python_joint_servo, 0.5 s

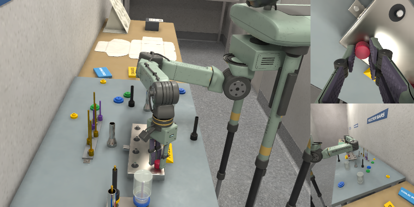R joints 16 99 -79 103 102 -99 -120, 615 291 51, -1 0 -100, 48 -87 0, 22. Torso joints 607. Base. Camera 883 1099 715, -25 -85 -47, -97 24 7
arm.servo_j([0.276, 1.724, -1.381, 1.800, 1.774, -1.720, -2.093])
arm.gripper.move(0.022)
torso.move(0.607)
base.move(0.000, 0.000, 0.000)

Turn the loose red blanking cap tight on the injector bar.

arm.servo_j([0.290, 1.798, -1.438, 1.797, 1.826, -1.648, -1.044])
arm.gripper.move(0.000)
